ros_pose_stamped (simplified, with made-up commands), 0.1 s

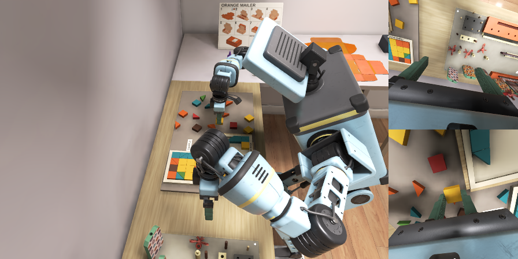R 448 -152 883, 0 0 -100, 4 100 0, 35. L 451 435 1124, 0 0 -100, 0 100 0, 110. Base. Camera 418 873 1831, 11 -70 -70, -99 -11 -4
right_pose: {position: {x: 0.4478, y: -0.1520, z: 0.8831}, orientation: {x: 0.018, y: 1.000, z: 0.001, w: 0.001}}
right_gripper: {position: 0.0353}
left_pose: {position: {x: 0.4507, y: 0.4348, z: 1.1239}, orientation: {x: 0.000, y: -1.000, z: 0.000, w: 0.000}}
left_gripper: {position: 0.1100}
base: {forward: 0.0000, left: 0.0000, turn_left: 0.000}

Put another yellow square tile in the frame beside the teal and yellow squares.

right_pose: {position: {x: 0.4148, y: -0.1076, z: 0.8829}, orientation: {x: 0.010, y: 1.000, z: 0.005, w: 0.000}}
right_gripper: {position: 0.0270}
left_pose: {position: {x: 0.4507, y: 0.4349, z: 1.1239}, orientation: {x: 0.000, y: -1.000, z: 0.000, w: 0.000}}
